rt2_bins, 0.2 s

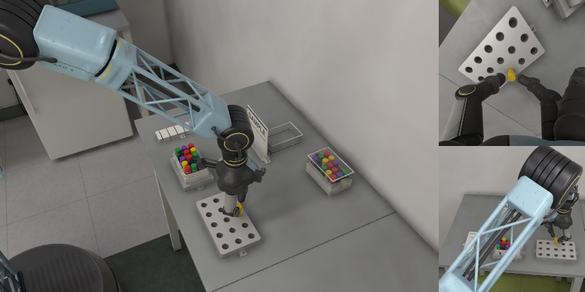R 688 -441 78, 5 3 -100, 79 61 6, 24, tips 0 -25 176, 30 122 159, 0 22 178, -30 122 159. Base. Camera 349 -1009 910, 34 65 -68, 86 -50 -5

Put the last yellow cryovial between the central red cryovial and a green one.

0 128 128 122 128 128 128 215 128 128 128 128 128 128 128 128 128 128 128 128 128 128 128
